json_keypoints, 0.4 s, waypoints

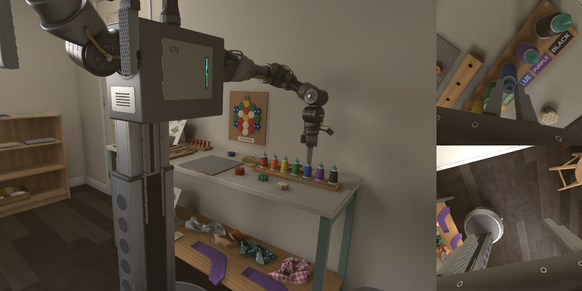R 426 -467 1249, 0 0 -100, 0 -100 0, 110. L 324 593 902, 0 0 -100, 41 -91 0, 19. Base. Camera 721 -604 1226, -60 77 -22, 79 62 2
{"right": {"points": [426.4, -467.4, 1369.4, 426.4, -402.3, 1249.4, 426.3, -532.3, 1249.4]}, "left": {"points": [324.3, 592.7, 1022.3, 332.2, 575.1, 902.2, 316.2, 610.8, 902.3]}, "base": [0.0, 0.0, 0.000]}

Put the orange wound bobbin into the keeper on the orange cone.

{"left": {"points": [324.3, 592.8, 1022.2, 334.7, 569.8, 902.2, 313.8, 616.4, 902.3]}}
